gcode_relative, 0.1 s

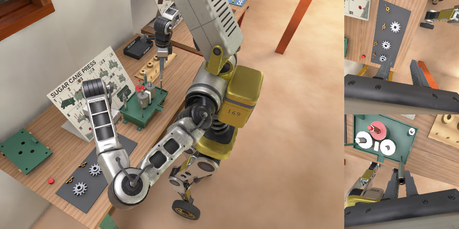R 321 -130 273, 1 1 -100, 43 -90 0, 16. L 330 319 307, 0 0 -100, -100 1 0, 42. Base. Camera -20 646 975, 20 -58 -79, -92 -38 5

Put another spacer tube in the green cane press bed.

T1 G91 G1 X0.0 Y0.0 Z-10.1 A0.0 B0.0 C0.0 S0.0
